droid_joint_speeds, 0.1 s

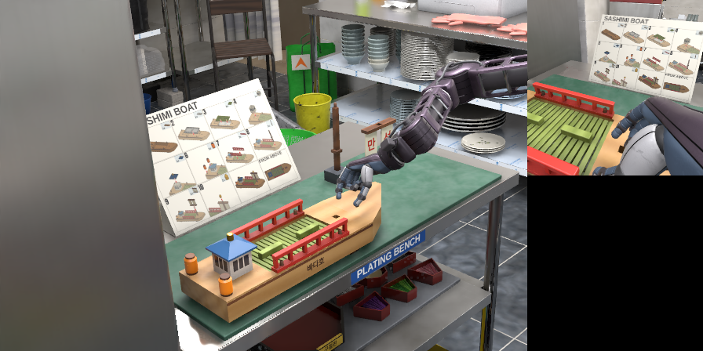R joints 76 13 -97 106 24 -77 136, 508 126 957, 21 55 -81, 93 -36 0, 24, tips 13 14 104, 13 65 105, 5 37 62, -8 34 55, -18 33 50. Torso joints 695. Base. Camera -49 1428 1673, 46 -78 -42, -88 -48 -7

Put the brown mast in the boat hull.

[0.14, 0.70, -0.17, 0.51, -0.04, 0.23, 0.03, 0.70, 0.000, 0.000, 0.000, 0.000, 0.000, 0.000, 0.000, 0.000, 0.000, 0.000, 0.000, 0.000, 0.000, 0.000, 0.000, -0.012, 0.000, 0.000, 0.00]
